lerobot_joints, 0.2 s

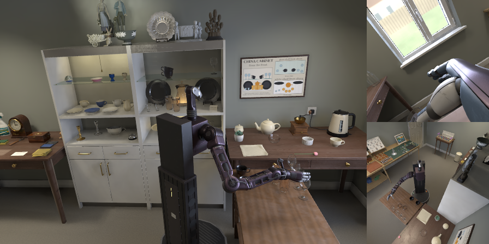R joints -26 37 44 100 35 -25 89, 389 -576 928, 94 12 -31, 12 -99 0, 81, tips 13 -11 103, 18 87 105, 3 90 105, -11 91 101, -23 86 87. Torso joints 658. Base. Camera -1002 -1118 1790, 62 71 -35, 74 -67 -6
{"j1.pos": -25.9, "j2.pos": 36.7, "j3.pos": 43.9, "j4.pos": 99.7, "j5.pos": 34.7, "j6.pos": -25.0, "j7.pos": 88.7, "grip.pos": 100, "thumb_x.pos": 13.1, "thumb_y.pos": -11.2, "thumb_z.pos": 103.0, "index_x.pos": 17.5, "index_y.pos": 86.9, "index_z.pos": 104.9, "middle_x.pos": 3.3, "middle_y.pos": 90.5, "middle_z.pos": 104.9, "ring_x.pos": -10.7, "ring_y.pos": 91.2, "ring_z.pos": 101.3, "little_x.pos": -23.0, "little_y.pos": 85.7, "little_z.pos": 86.9, "t1.pos": 658.3, "forward.pos": 0.0, "left.pos": 0.0, "turn_left.pos": 0.0}

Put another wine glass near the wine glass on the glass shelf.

{"j1.pos": -21.6, "j2.pos": 34.9, "j3.pos": 36.9, "j4.pos": 88.7, "j5.pos": 32.9, "j6.pos": -15.9, "j7.pos": 86.0, "grip.pos": 100, "thumb_x.pos": 12.9, "thumb_y.pos": -10.7, "thumb_z.pos": 103.5, "index_x.pos": 17.6, "index_y.pos": 90.3, "index_z.pos": 103.5, "middle_x.pos": 3.3, "middle_y.pos": 89.9, "middle_z.pos": 104.7, "ring_x.pos": -10.7, "ring_y.pos": 91.2, "ring_z.pos": 101.3, "little_x.pos": -23.2, "little_y.pos": 87.9, "little_z.pos": 85.3, "t1.pos": 659.2, "forward.pos": 0.0, "left.pos": -0.1, "turn_left.pos": 0.0}
